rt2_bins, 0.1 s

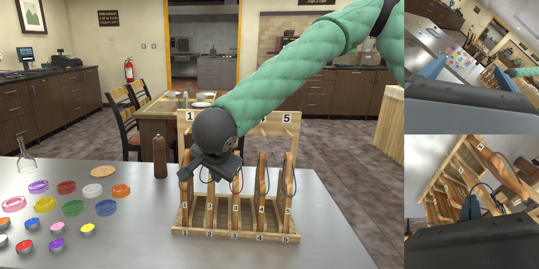R 541 -541 186, 0 -60 -80, 85 -42 32, 1. L 849 52 403, 31 -95 -7, -86 -31 39, 110. Camera 516 48 509, 10 -94 -34, -99 -10 -1

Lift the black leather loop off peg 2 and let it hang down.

0 128 128 128 128 128 128 254 128 128 128 128 128 128 0
